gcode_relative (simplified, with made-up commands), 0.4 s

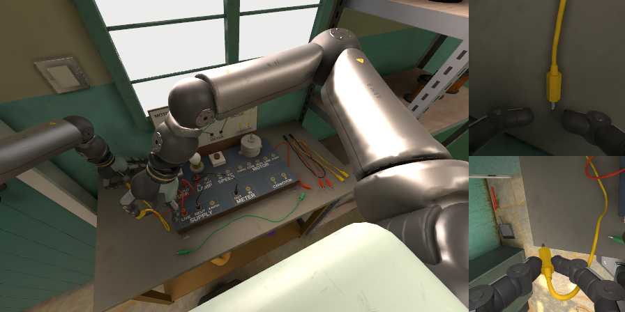R 389 93 237, 5 54 -84, -5 -84 -54, 5, tips 0 -12 144, 23 78 145, 0 10 146, -23 78 145. L 685 202 26, 12 -2 -99, -44 89 -7, 22, tips 0 21 129, 23 -103 129, 0 -19 131, -23 -103 129. Base. Head -24 49. Camera 128 -31 662, 60 -27 -76, -41 -91 0

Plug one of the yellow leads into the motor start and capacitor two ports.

T1 G91 G1 X0.0 Y0.0 Z0.0 A0.0 B0.0 C0.0 S0.0
T2 G91 G1 X-8.0 Y-2.9 Z-17.1 A0.0 B0.5 C3.2 S22.8
